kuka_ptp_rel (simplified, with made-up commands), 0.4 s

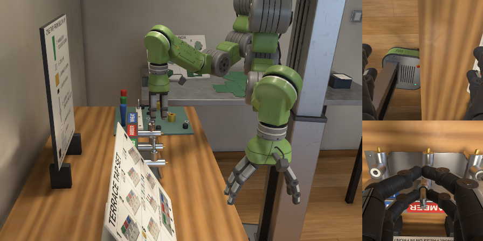R joints -49 15 46 57 106 164 53, 402 181 194, 0 0 -100, -22 98 0, 0, tips 18 -7 146, 18 6 146, -18 11 146, -18 -11 146. L joints 85 -22 85 51 117 151 -141, 115 597 188, 0 0 -100, 99 13 0, 126, tips 18 74 147, 18 -74 147, -18 -74 147, -18 74 147. Torso joints 762. Base. Camera 277 1280 648, 4 -92 -39, -100 -6 4

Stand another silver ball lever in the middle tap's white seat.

R: PTP_REL {A1 -0.94, A2 2.21, A3 -4.91, A4 2.05, A5 1.92, A6 -2.41, A7 3.04}
